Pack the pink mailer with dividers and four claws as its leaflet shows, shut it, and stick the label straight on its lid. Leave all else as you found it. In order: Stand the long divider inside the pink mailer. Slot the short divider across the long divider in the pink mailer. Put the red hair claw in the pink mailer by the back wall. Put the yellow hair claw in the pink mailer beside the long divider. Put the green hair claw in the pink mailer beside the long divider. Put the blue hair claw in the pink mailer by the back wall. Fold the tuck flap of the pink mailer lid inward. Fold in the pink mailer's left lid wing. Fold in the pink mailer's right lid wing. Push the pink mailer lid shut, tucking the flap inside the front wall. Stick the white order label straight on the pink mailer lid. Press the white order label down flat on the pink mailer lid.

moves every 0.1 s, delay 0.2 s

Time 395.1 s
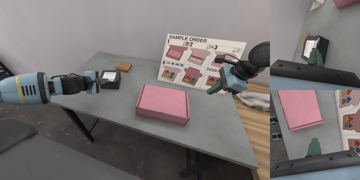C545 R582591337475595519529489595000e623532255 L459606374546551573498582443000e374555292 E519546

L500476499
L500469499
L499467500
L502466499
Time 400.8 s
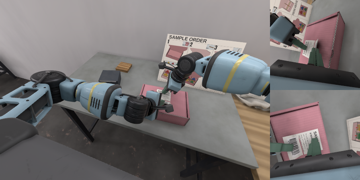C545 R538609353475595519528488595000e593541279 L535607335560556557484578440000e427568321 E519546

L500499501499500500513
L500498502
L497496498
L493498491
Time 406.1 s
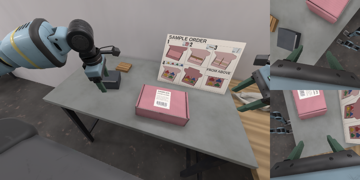C545 R596582320475595519528488595080e634528236 L468585344510598516504515401080e390543310 E519546

hold
hold
hold
hold
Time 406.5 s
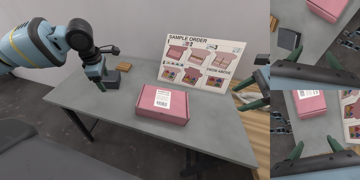C545 R596581320475595519529488595080e634528235 L468584343511598516504516401080e390543310 E519546

hold
hold
hold
hold
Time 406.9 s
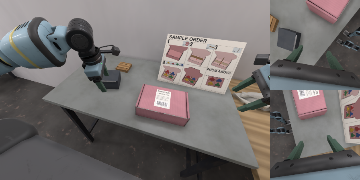C545 R596581320475595519529488595080e634528235 L468584343511598516504516401080e390543309 E519546

done
